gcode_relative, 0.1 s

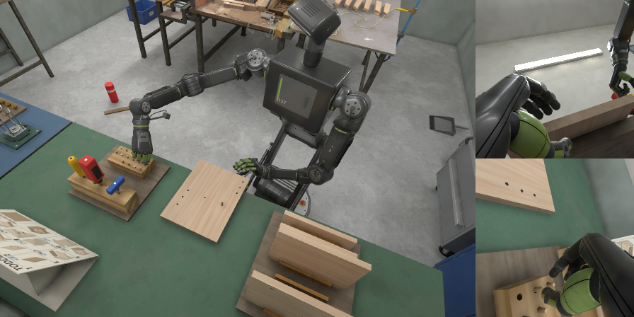R 593 -388 898, 23 -14 -96, 53 84 0, 7, tips 15 31 124, 15 62 125, 6 44 74, -10 40 66, -21 39 59. L 332 -102 794, 92 -40 4, 7 6 -100, 42, tips 15 -18 124, 20 -76 125, 4 -76 125, -12 -76 122, -27 -78 109. Base. Camera 951 303 1778, -54 -35 -77, -60 80 6

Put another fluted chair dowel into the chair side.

T1 G91 G1 X0.0 Y0.0 Z0.0 A0.0 B0.0 C0.0 S6.8
T2 G91 G1 X0.0 Y0.0 Z0.0 A0.0 B0.0 C0.0 S41.9
